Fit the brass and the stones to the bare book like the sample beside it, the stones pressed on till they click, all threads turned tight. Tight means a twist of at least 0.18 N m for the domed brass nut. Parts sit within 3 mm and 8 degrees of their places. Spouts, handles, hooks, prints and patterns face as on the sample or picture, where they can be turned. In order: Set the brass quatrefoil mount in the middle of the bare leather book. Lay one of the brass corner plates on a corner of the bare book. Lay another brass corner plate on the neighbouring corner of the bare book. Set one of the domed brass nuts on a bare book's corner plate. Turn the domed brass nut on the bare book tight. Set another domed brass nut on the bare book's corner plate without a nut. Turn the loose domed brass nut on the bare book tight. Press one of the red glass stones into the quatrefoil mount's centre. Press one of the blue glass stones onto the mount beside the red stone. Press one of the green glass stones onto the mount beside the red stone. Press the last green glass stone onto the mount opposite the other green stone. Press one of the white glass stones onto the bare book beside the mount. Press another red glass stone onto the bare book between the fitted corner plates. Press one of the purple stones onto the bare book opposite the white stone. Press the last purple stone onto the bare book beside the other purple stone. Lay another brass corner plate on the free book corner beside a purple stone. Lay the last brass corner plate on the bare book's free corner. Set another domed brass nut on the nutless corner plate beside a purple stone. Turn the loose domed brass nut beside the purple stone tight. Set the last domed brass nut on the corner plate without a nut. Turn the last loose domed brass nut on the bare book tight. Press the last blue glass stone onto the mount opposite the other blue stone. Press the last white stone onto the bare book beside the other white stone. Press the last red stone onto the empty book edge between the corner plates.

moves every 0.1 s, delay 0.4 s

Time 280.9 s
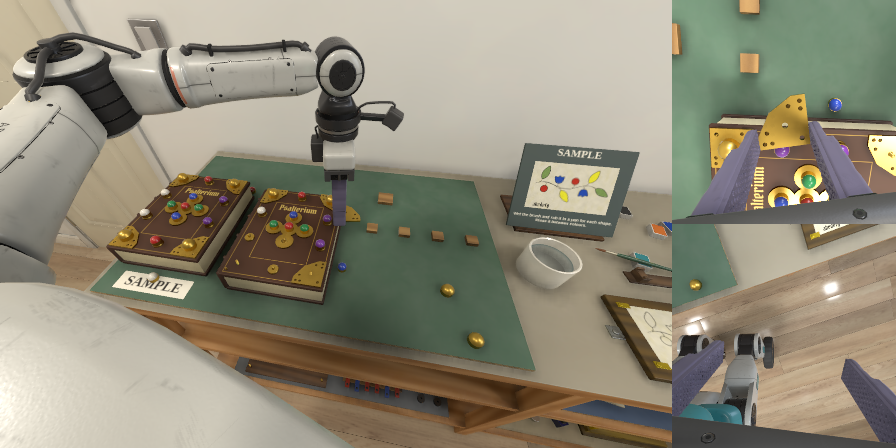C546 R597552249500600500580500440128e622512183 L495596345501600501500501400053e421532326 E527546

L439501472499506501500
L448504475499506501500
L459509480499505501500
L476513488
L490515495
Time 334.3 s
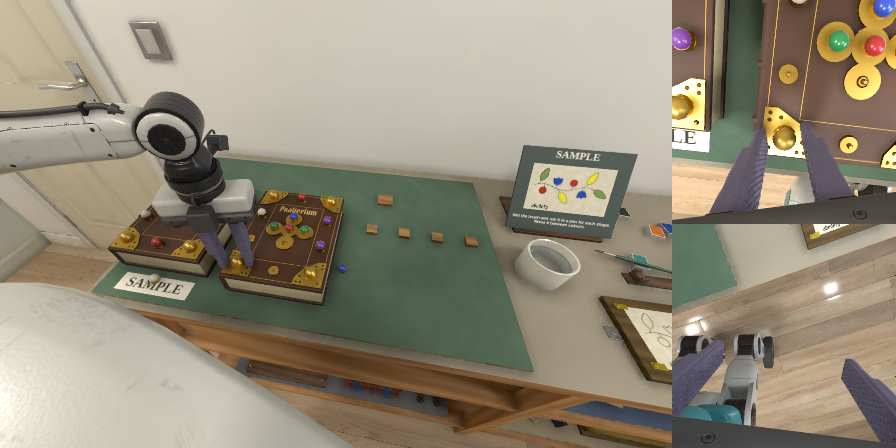C546 R597554249500600500580500440128e622512183 L453606322500600500595500531035e381538298 E527546

L500499501500468499500
L500500500499489500500
L500501499500498500500
hold
L500500500
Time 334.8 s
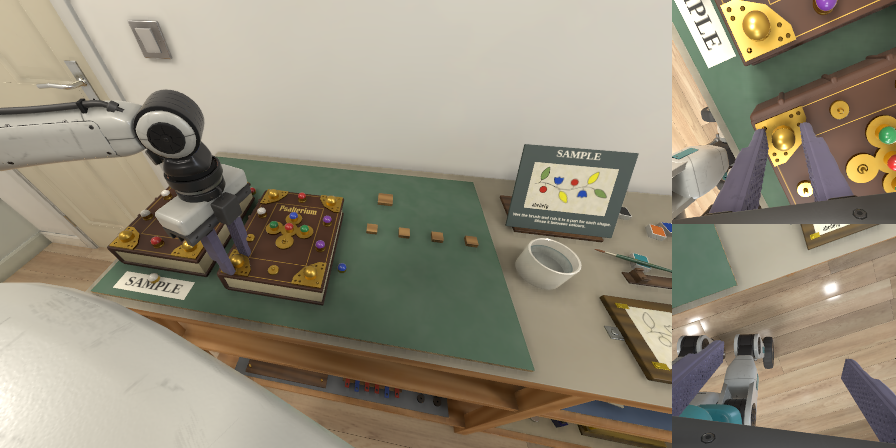C546 R597553249500600500580500440128e622511183 L453605322500600500527500596035e381537298 E527546

L500500500500500500464
L500500500
hold
hold
L500500501500504500500
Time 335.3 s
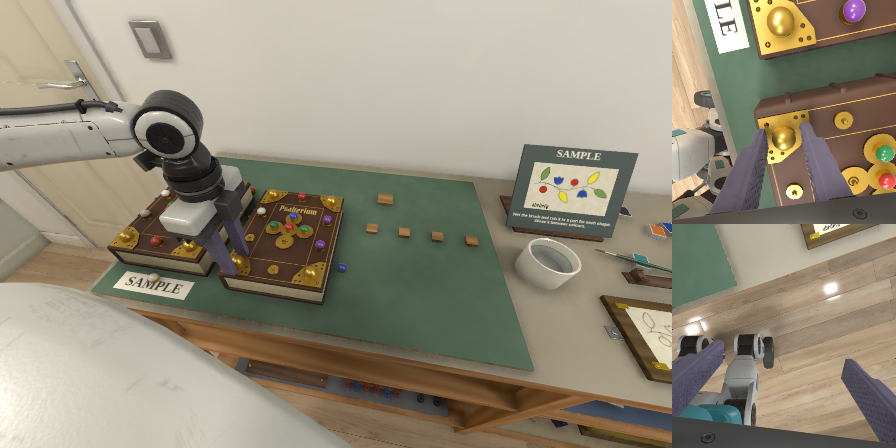C546 R597553249500600500580500440128e622511183 L453605322500600500522500597035e381537298 E527546

L500500501500524500500
L500500501500545500500
L500500501500554500500
L500500500500555500500
L500500500500555500500
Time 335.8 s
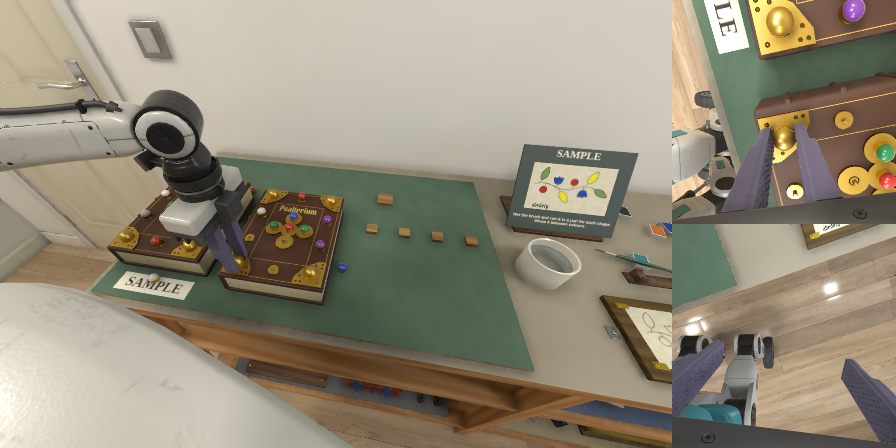C546 R597553249500600500580500440128e622511183 L453605322500600500529500596023e381537298 E527546

L500500500500556500500
L500500500500556500500e500498499
L500500500500555500500
L499500500500555500500
L499500500500556499500
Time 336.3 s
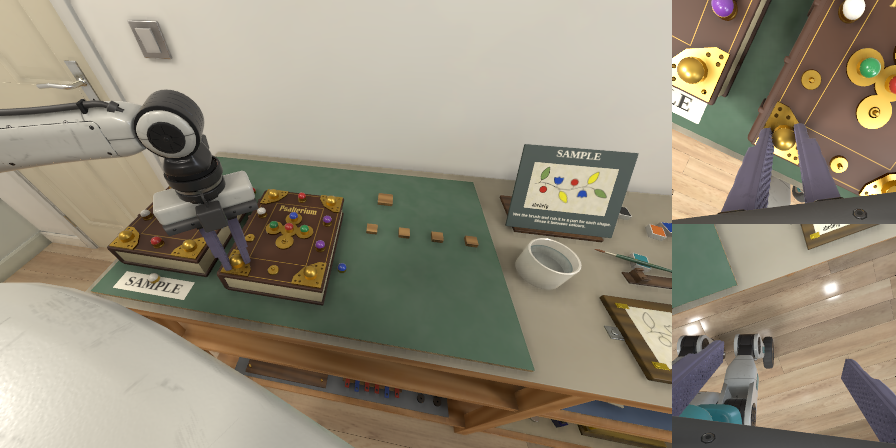C546 R597553249500600500580500440128e622511183 L453605322500600500597500525023e381538298 E527546

L499500500500556500500
L499500500500556500500
L499500501500556500500e500497498
L499500501501555500500
L499500501501555500500
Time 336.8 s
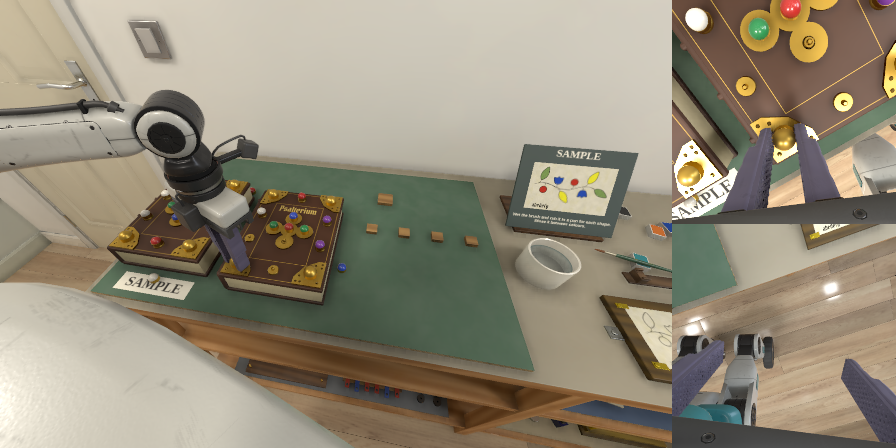C546 R597553249500600500580500440128e622511183 L453605322501600500569499428023e381538298 E527546

L499500501501556500500
L499500501501556500500
L499500501501555500500
L499500501501555500500
L499500501501556500500
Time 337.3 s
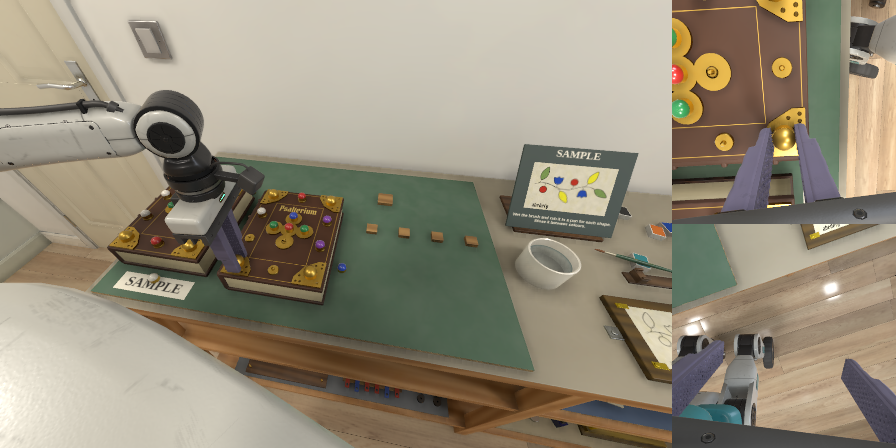C546 R597553249500600500580500440128e622511183 L453606322501600499471500404023e381537298 E527546

L499500501501556500500e500498498
L499500501501555500500
L499500501501556500500
L500500501500556500500
L500500501500555500500
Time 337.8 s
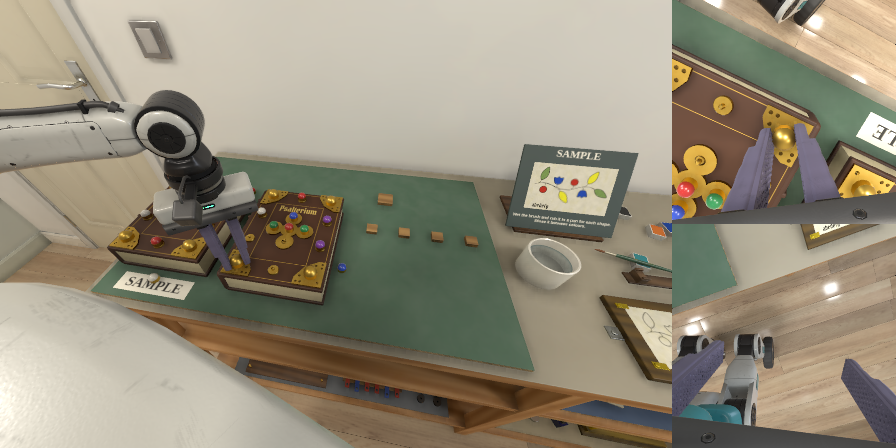C546 R597553249500600500580500440128e622511183 L453606322500600500402500478023e381537298 E527546

L500500501500552499512
L500500501500532499500
L500500501500511500500
hold
L500500500500496500500
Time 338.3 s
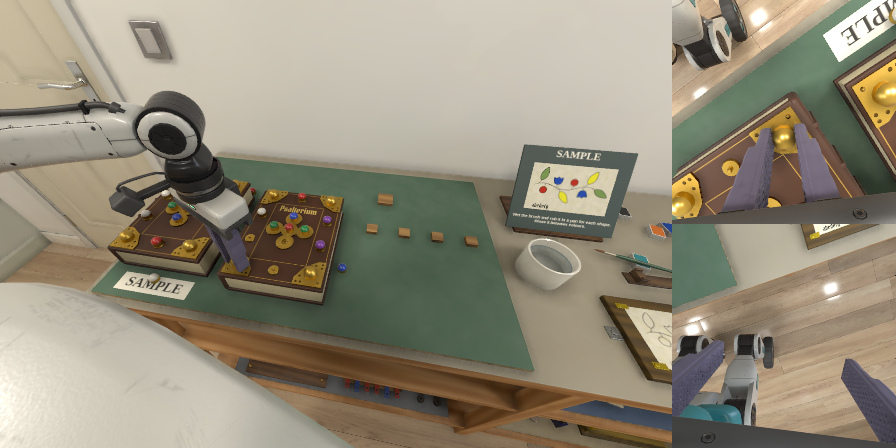C546 R597553249500600500580500440128e622511183 L453606322500600500433500574023e381538298 E527546

L500500500500476500500
L500500500500455500500
L500500500500445500500e500498498
L500500500500444500500
L500499500500444500500
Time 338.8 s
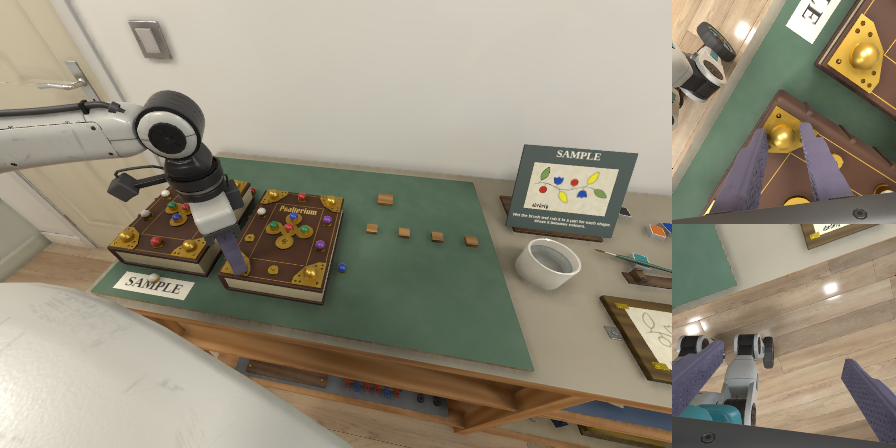C546 R597553249500600500580500440128e622511183 L453606322500600500442500581035e381538298 E527546

L500500499500444500500
L500500500500444500500
L500500500500444500500
L500500500500443500500
L500500500499443500500e501497500
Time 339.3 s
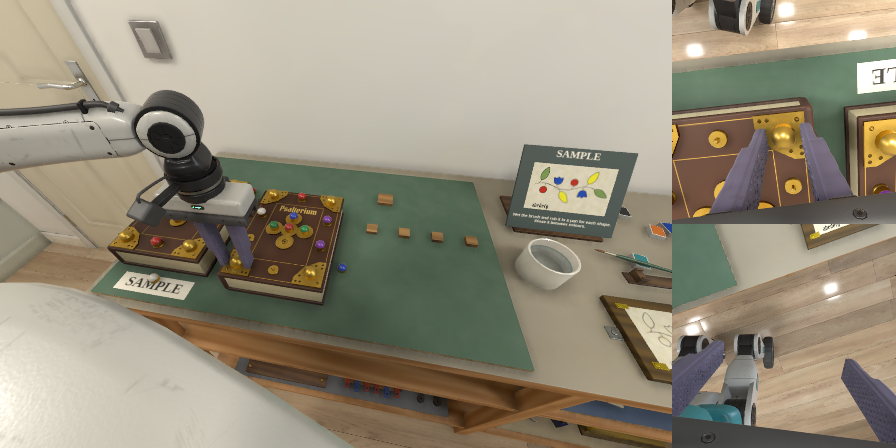C546 R597553249500600500580500440128e622511183 L453606322500600500400500503035e381537298 E527546

Re501502502 L500500500499444500500
L500500500500444500500
L500500500500444500500
L500500500500444500500e502496500
L500501500499444500500
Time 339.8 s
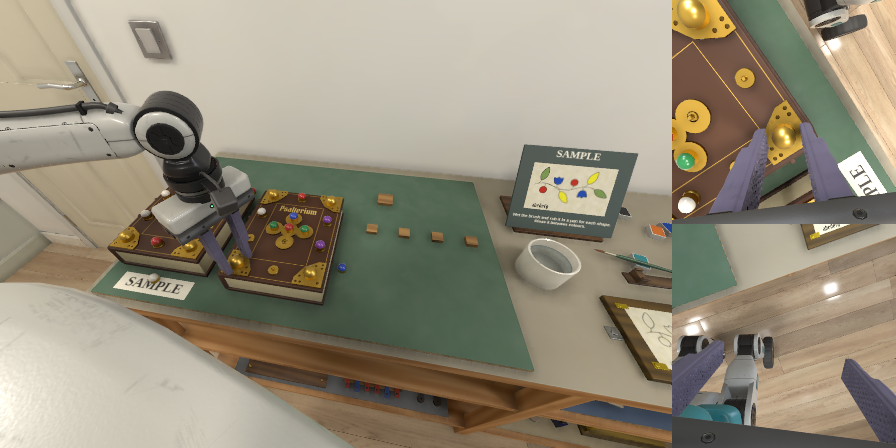C546 R597554249500600500580500440128e622512183 L453606322501600500460500409035e381538298 E527546

L500500500500444500500
L500500500500444500500
L500500500499444500500
L500500500499444500500
L500500500500444500500
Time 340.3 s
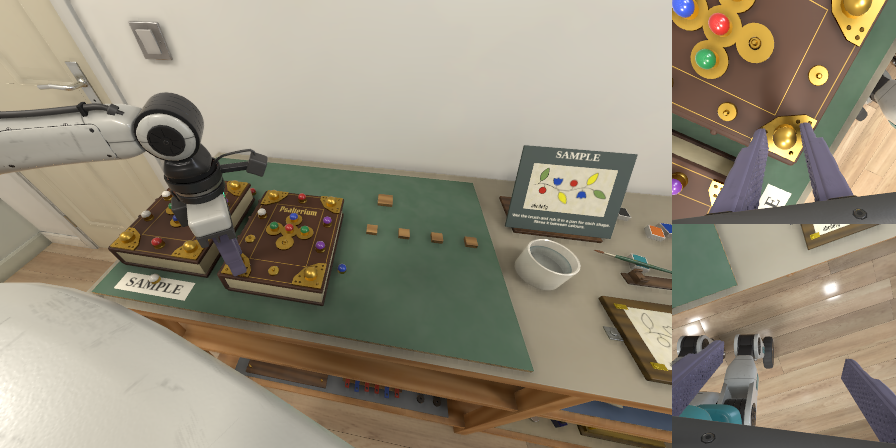C546 R597554249500600500580500440128e622512183 L453606322501600500561500420035e381538298 E527546

L500500500500443500500
L500500500500447500500
L500500500500468500500
L500500500500489500500
hold
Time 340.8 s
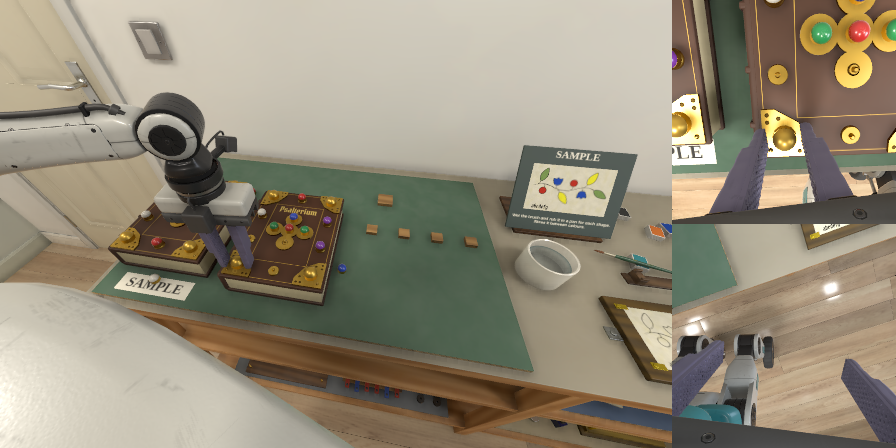C546 R597554249500600500580500440128e622512183 L453606322500600500599500515036e381538298 E527546

hold
L500500500500500500478
hold
hold
hold
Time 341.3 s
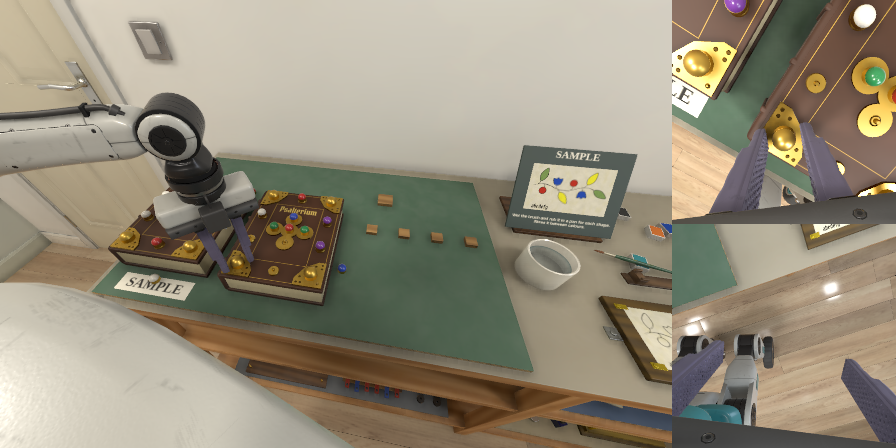C546 R597554249500600500580500440128e622512183 L453606322500600500585500552035e381538298 E527546

L500500500500504500500
L500500500500522500500
L500500500500541500500
L500500499500549500500
L500500499500551500500
L500500499500551500500
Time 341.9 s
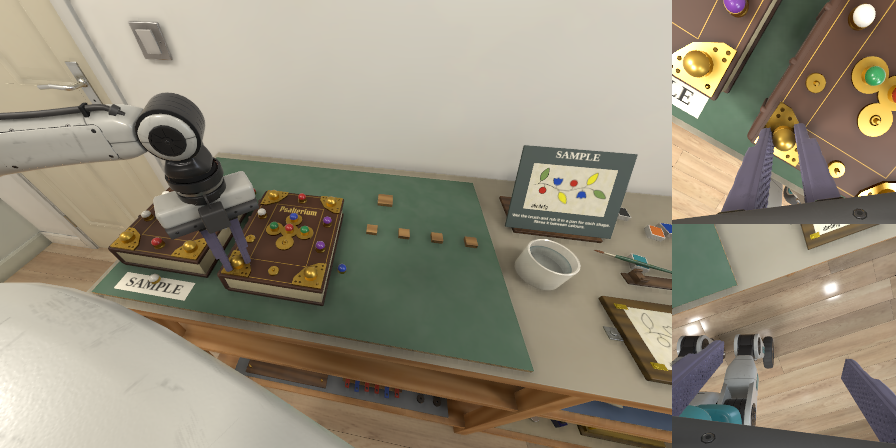C546 R597554249500600500580500440128e622512183 L453606322500600500588500547024e381538298 E527546

L499500499500551500500
L499500500500551500500
L499500500500551501500
L499500500500551501500
L499500500500551501500
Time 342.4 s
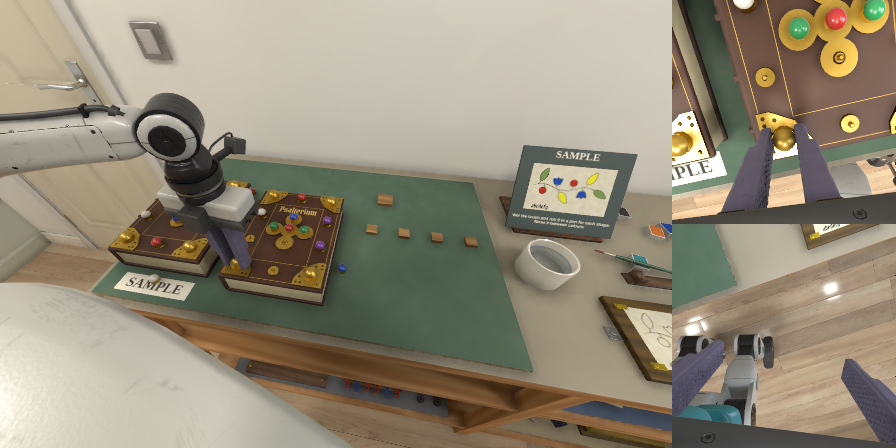C546 R597554249500600500580500440128e622512183 L453606322500600501590500457024e381539298 E527546

L498500500500551500500
Re500500499 L498500500500551500500e500497499
L498500501501551501500
L498500501501549501500
L498500501501540500500
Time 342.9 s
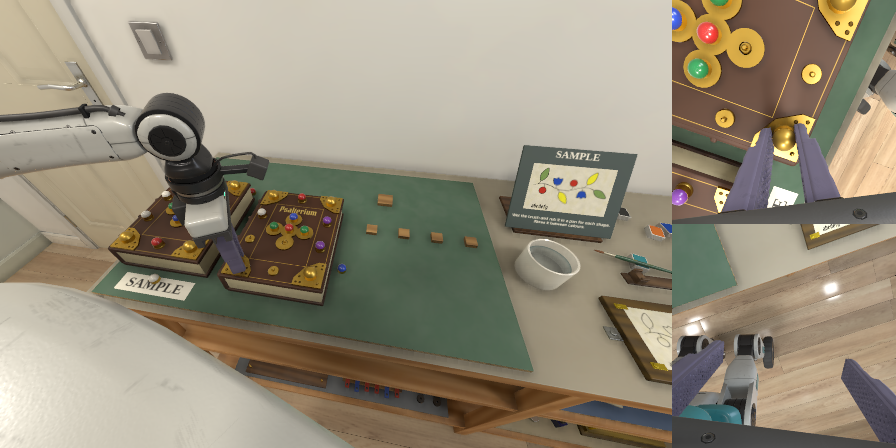C546 R597554249500600500580500440128e622512183 L453606322501600500515500401023e381539298 E527546

L498500501501529500500
L499500501501524500500
L499500502501523500500
L499500502501522500500
L499500502501522500500
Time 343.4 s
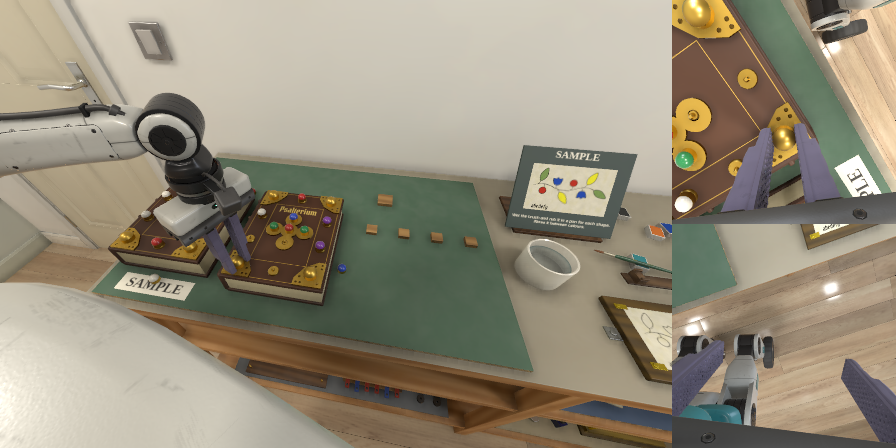C546 R597554249500600500580500440128e622512183 L453606322501600500435500424023e381539298 E527546

L499500502501523500500
L499500502501523500500
L499500502501523500500
L499500502501523500500
L499500502501523500500
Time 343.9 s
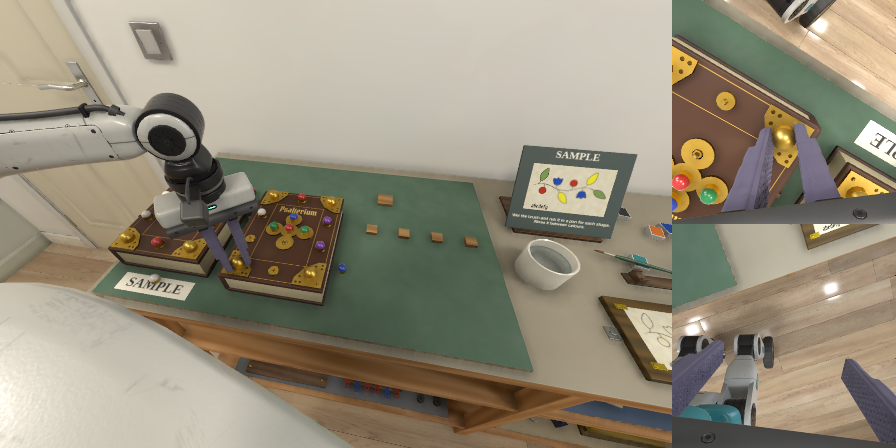C546 R597554249500600500580500440128e622512183 L453606321501600499409500458023e381539298 E527546

L500500500500497500500
hold
hold
hold
hold
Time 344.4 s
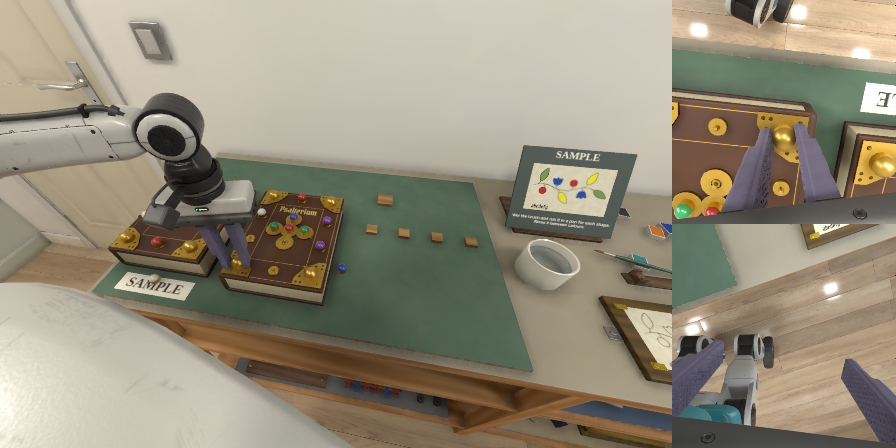C546 R597554249500600500580500440128e622512183 L453606322500600500400500495024e381539298 E527546

L500500500500506500500
L500500500500511500500
L500500500500510500500
hold
hold
L500500500500501500511
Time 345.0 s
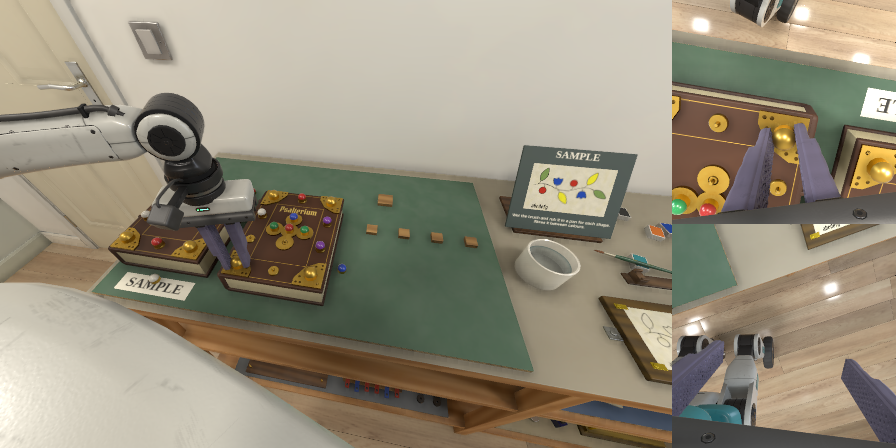C546 R597554249500600500580500440128e622512183 L453606321500600500401500490024e381539298 E527546

hold
hold
hold
hold
hold
hold
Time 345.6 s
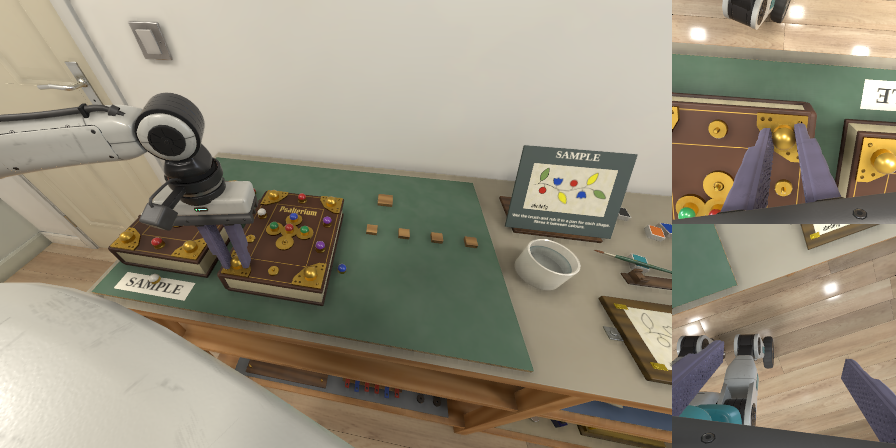C546 R597554249500600500580500440128e622512183 L453606322500600500400500496034e381539298 E527546

hold
L500493500
L501485500500499500500
L508482501500494500500
L518483503500487500497
L531489505500475500500
L544496506500466500500e536481535
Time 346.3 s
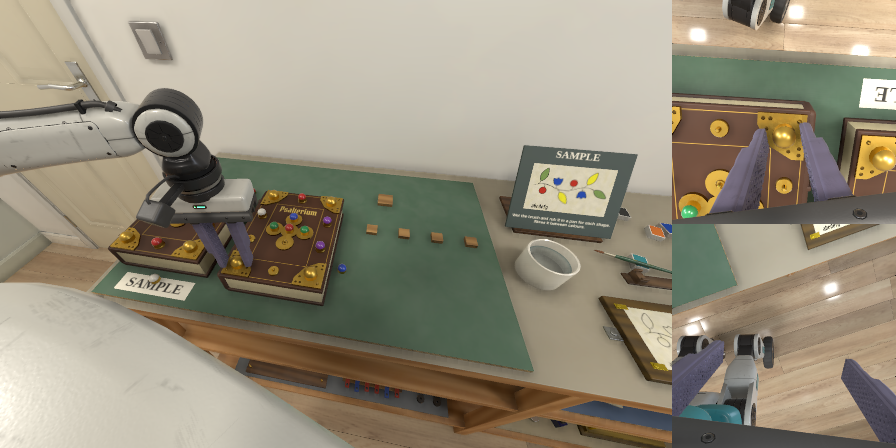C546 R597554249500600500580500440128e622512183 L453604322501600500400501496035e381539298 E527546

L551500507500461500500e545480537
L554500508500458500500e550482534
L555500507500457499500e552486529
L554501507500457499500e553490524
L549504507500461499500e549493518
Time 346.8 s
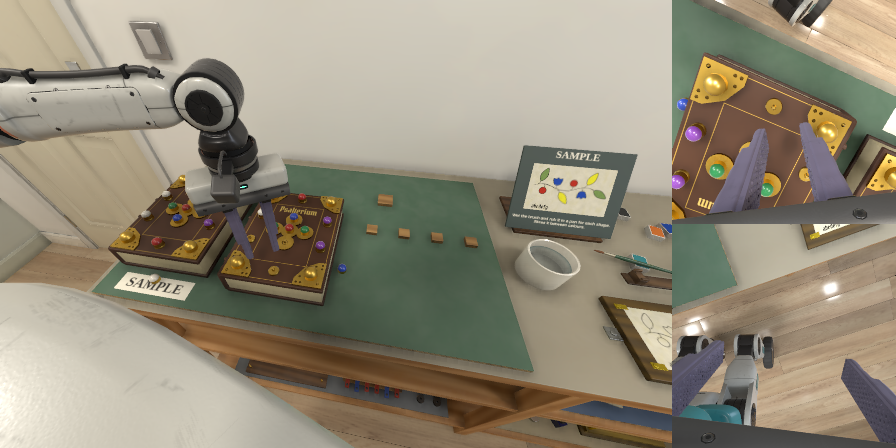C546 R597554249500600500580500440128e622512183 L472598324500600500415500448032e398530314 E527546

L542511506501467499500e542498513
L528524504501478499500e528504508
L514534502500489499500e516513506
L504531501500495499500e507515504
L500522501e503511502
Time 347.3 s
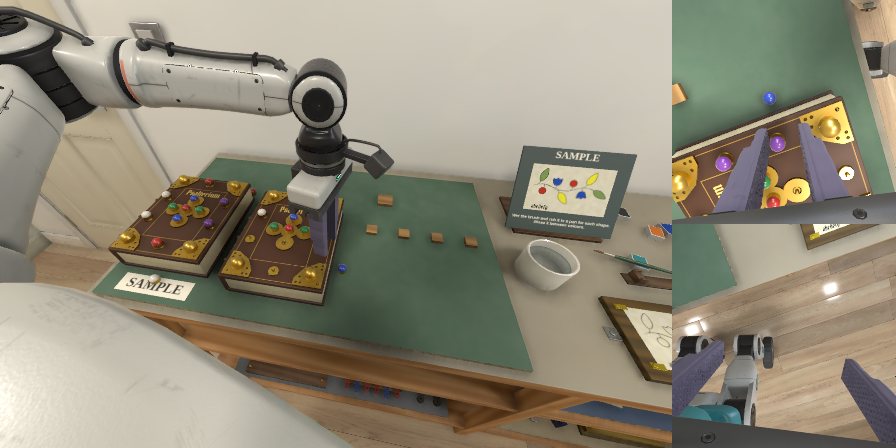C546 R597554249500600500580500440128e622512183 L500601328499600500473500404032e425525326 E527546

L500511500e500504500
L500503500e500502500
Le499500500
hold
hold
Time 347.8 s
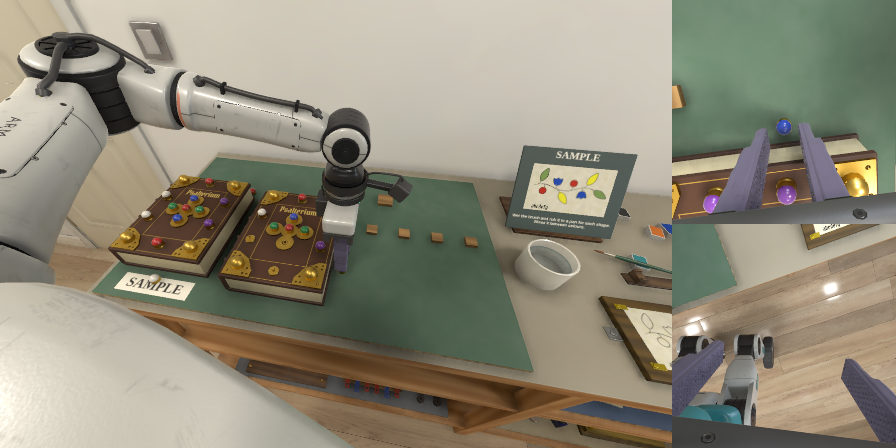C546 R597554249500600500580500440128e622512183 L503614329500600500483500401032e430530328 E527546

L500506501
L500512501
L500515500
L500514500
L500511500
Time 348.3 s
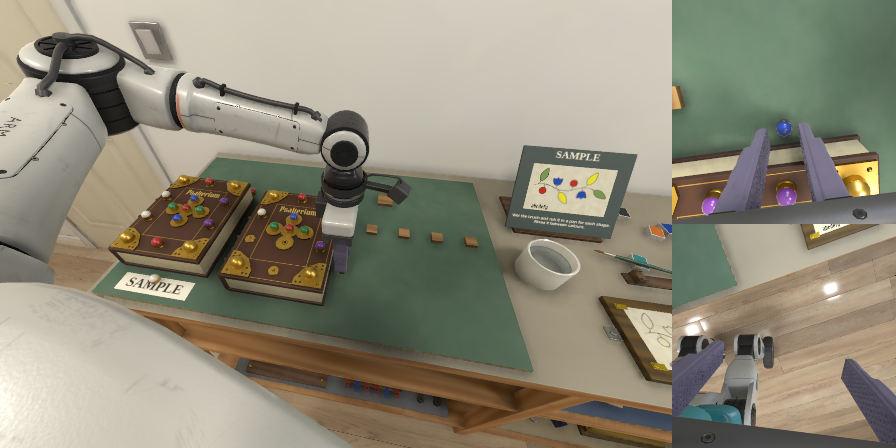C546 R597554249500600500580500440128e622512183 L503615329500600500483500401032e430531328 E527546

L500508500
L500504500
hold
hold
L500500500500501500468
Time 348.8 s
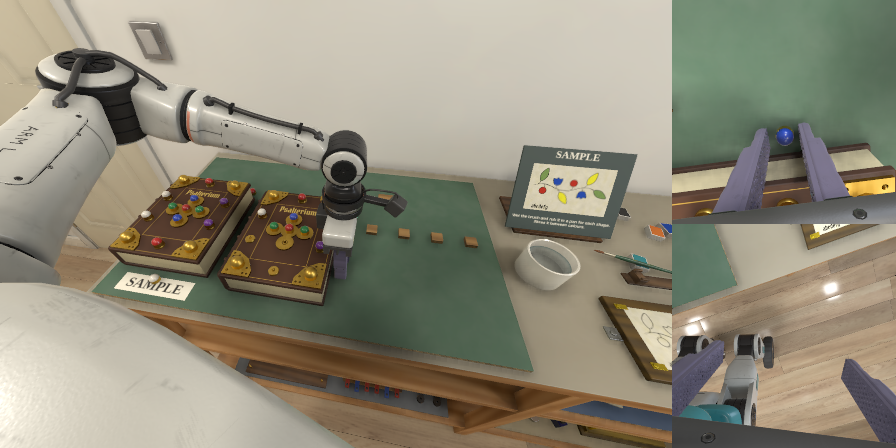C546 R597554249500600500580500440128e622512183 L503621329500600500483500401032e431534329 E527546

hold
hold
hold
hold
hold
hold
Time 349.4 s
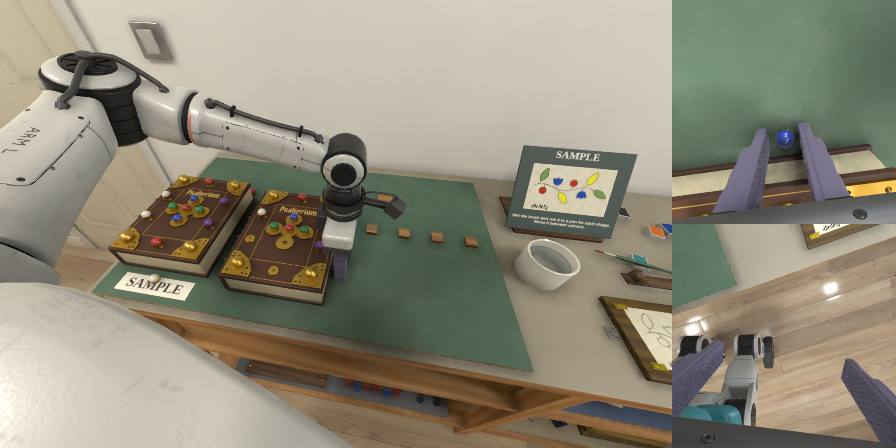C546 R597554249500600500580500440128e622512183 L503622329500600500483500402029e431534329 E527546

hold
L500489500
L500477500
L500464500
L499456500e497479496
L494458501500506501500e492480495
L486467503500514501500e486487494
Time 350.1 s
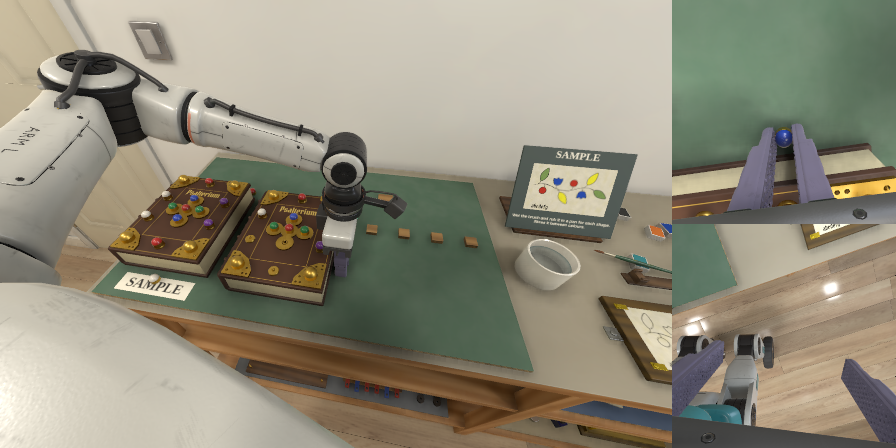C546 R597554249500600500580500440128e622512183 L503620329500600500482500402018e430534329 E527546

L474481506500526500500e474497492
L462494508500537500500e464504489
L456500509500543500500
L455501510500545501500
L461503509500540501500
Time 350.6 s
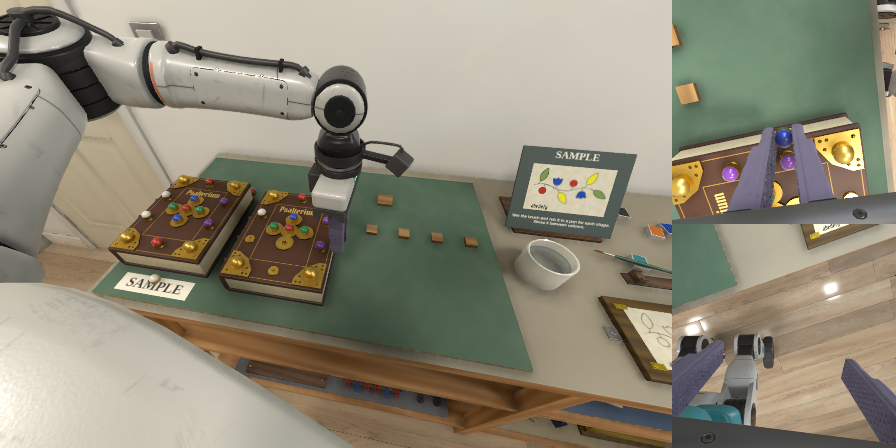C546 R597554249500600500580500440128e622512183 L499598330500600500467501405018e422525325 E527546

L470506507500531501500
L482511504500519501500
L493513502500508501500
L499509500
L500503500
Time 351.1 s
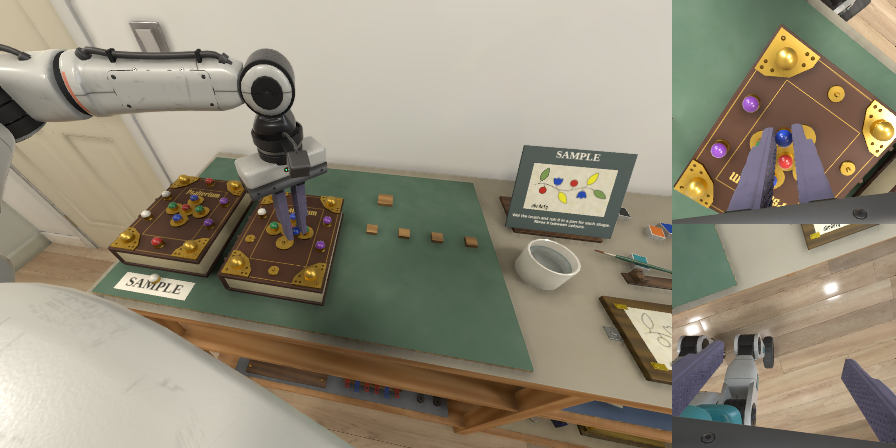C546 R597554249500600500580500440128e622512183 L477599335500600500411500454018e402531317 E527546

hold
hold
L500502500
L500503500
L500504500
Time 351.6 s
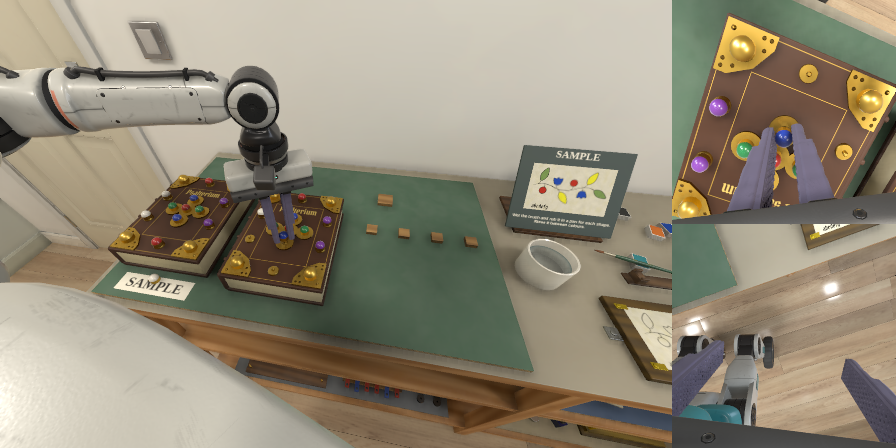C546 R597554249500600500580500440128e622512183 L473603335499600500406499465018e401532317 E527546

L501505500
L501506500
L500505500
hold
hold
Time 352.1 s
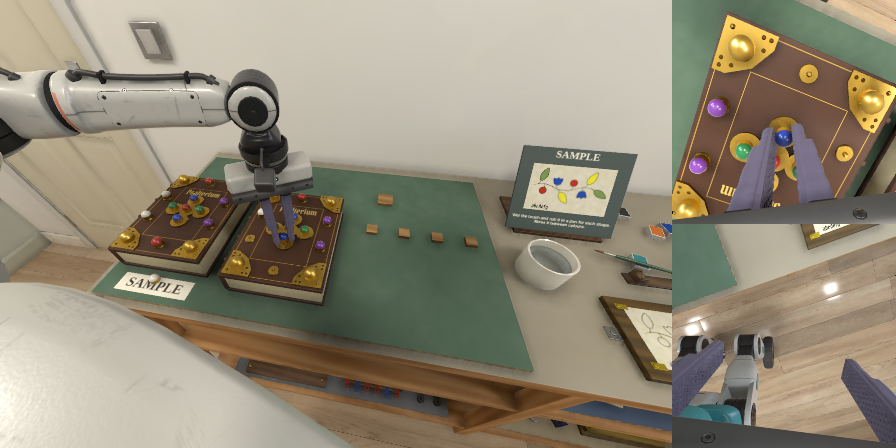C546 R597554249500600500580500440128e622512183 L473604335499600500406499465018e401533317 E527546

L500505500
L500508500
L500509500e500498500
Le500498500
L500503500
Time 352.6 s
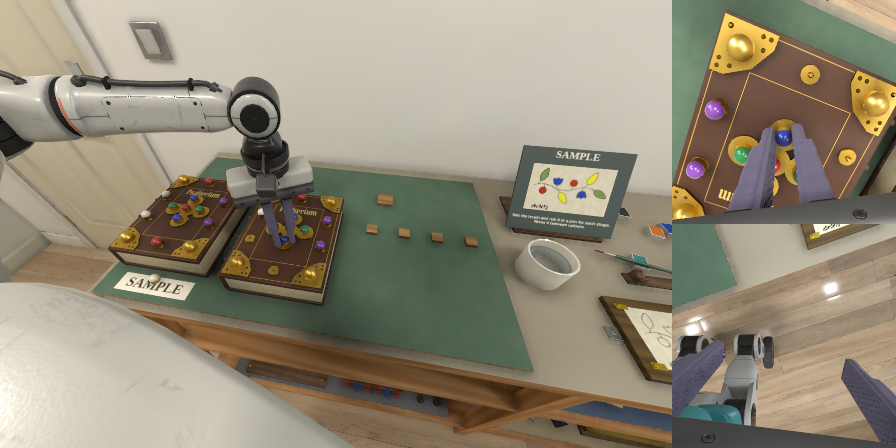C546 R597554249500600500580500440128e622512183 L474606335499600500406500465018e401533317 E527546

L500499500
L500497500
hold
hold
L500500500
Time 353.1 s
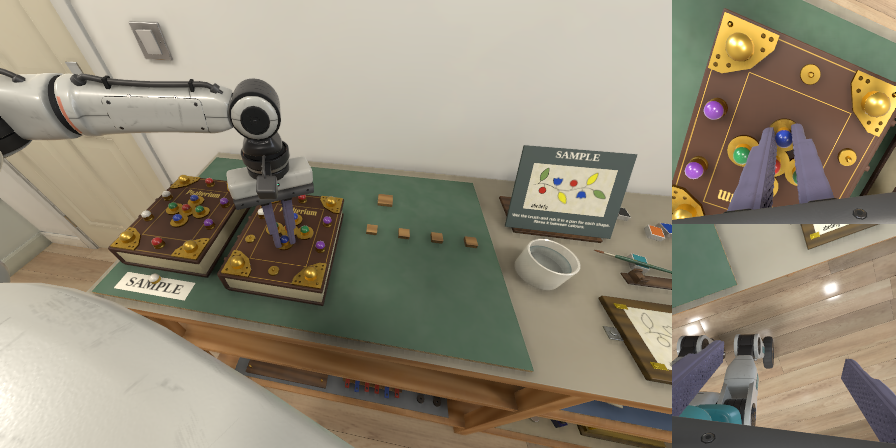C546 R597554249500600500580500440128e622512183 L473606335499600500406500465017e401532317 E527546

hold
hold
hold
L500500500500500500510
hold
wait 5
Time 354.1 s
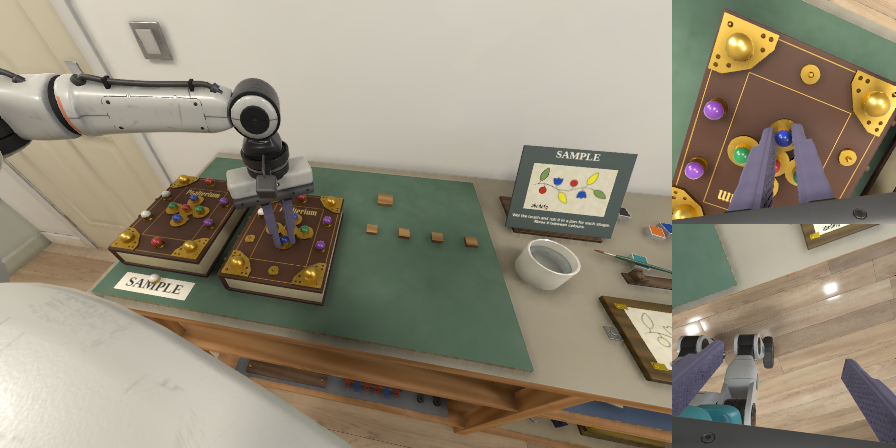C546 R597554249500600500580500440128e622512183 L473606335500600500406500465019e401533317 E527546

hold
L500491500
L499482499500501500500
L491478498500502500500
L481480496500504500505
L466487494500508500500
L451496491500511500500
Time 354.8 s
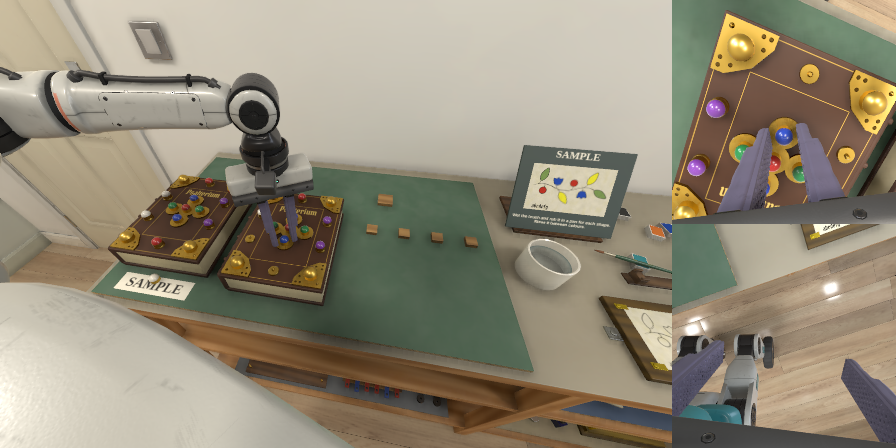C546 R597554249500600500580500440128e622512183 L473604335500600500406500465028e401532317 E527546

L443500490500512500500
L441500489500513500500
L440500489499514501500
L439501489499514501500
L439501489500513501500e480526449
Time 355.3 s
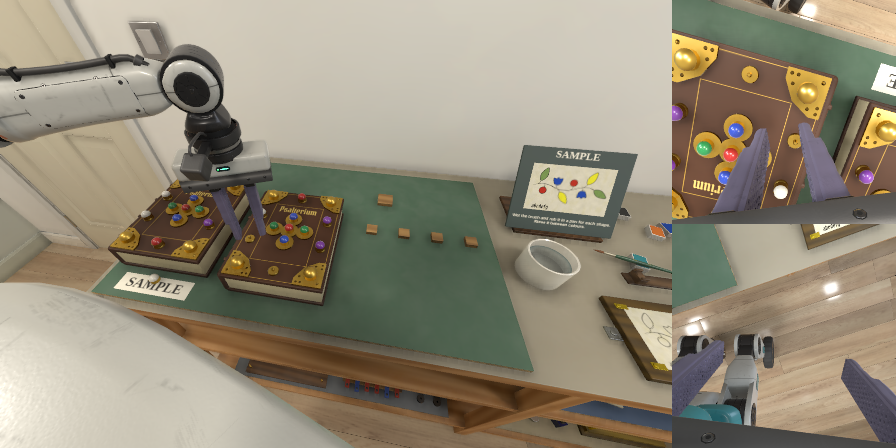C546 R597554249500600500580500440128e622512183 L452597331500600501402501480033e384537301 E527546

L440502489500513501500e485522450
L446506490500512500500e489508452
L454512491499510501500e491494457
L469524495500507502500e495489471
L484535499500504501500e498494484
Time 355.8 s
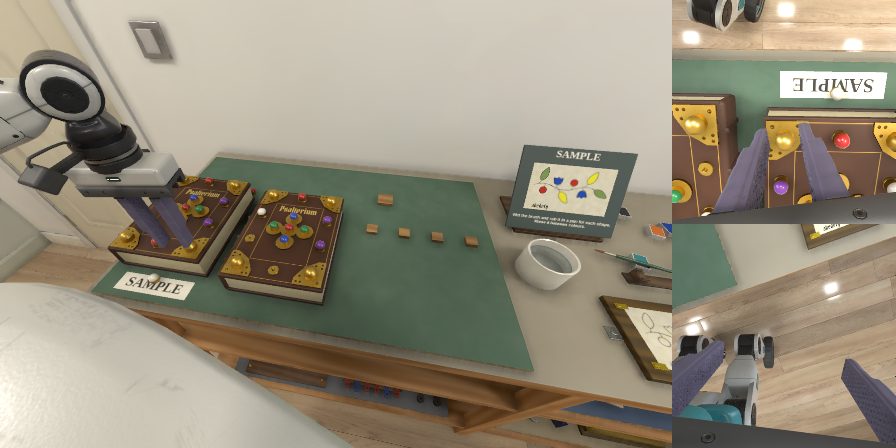C546 R597553249500600500580500440128e622512183 L423597326501600501400501504033e371547277 E527546

L493532500
L498522500
L500511499
L501503500
hold
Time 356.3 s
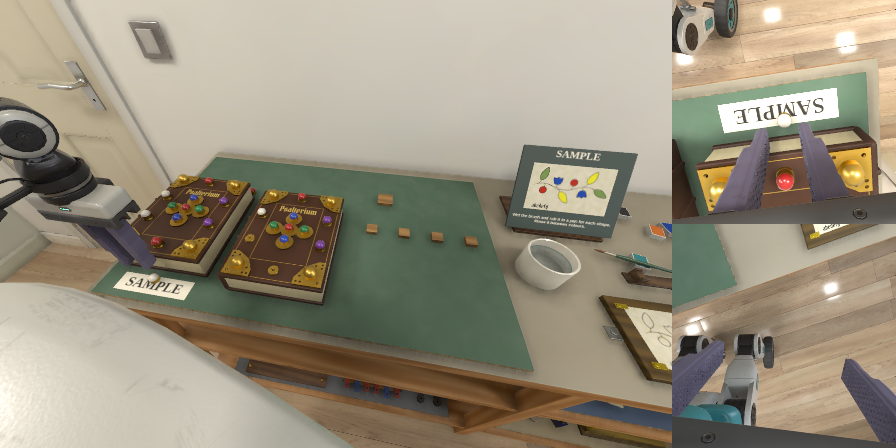C546 R597554249500600500580500440128e622512183 L405610322501600500402501518033e367547257 E527546

hold
L500506499
L501513498
L501516499
L500515500
L500511500
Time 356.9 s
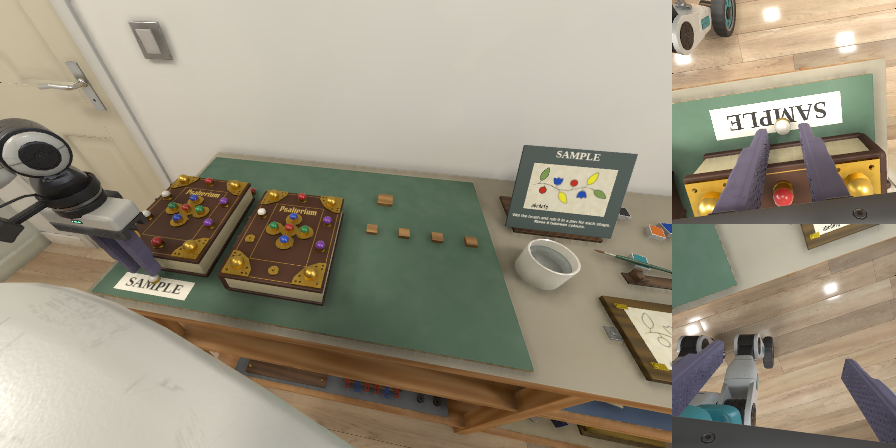C546 R597554249500600500580500440128e622512183 L405614322500600500402500517033e367547257 E527546

L500508500
hold
hold
L500500500500499501500
L500500500500499501467
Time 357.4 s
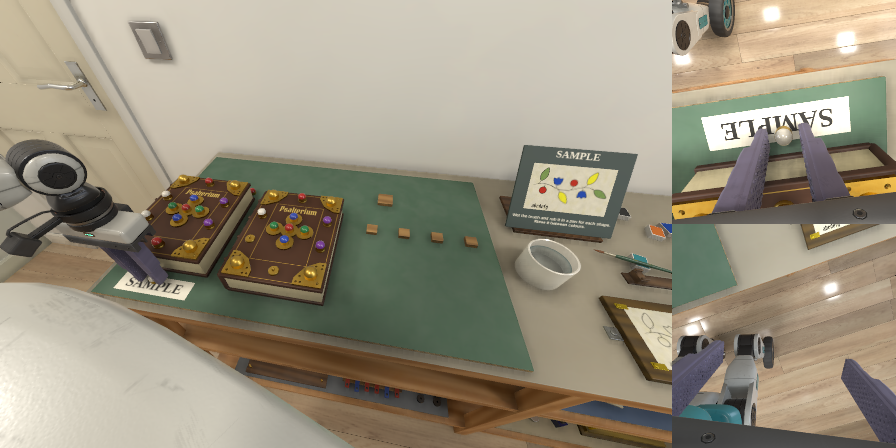C546 R597554249500600500580500440128e622512183 L405621322500600500402500517033e367546257 E527546

L500500500500500500500
hold
hold
hold
hold
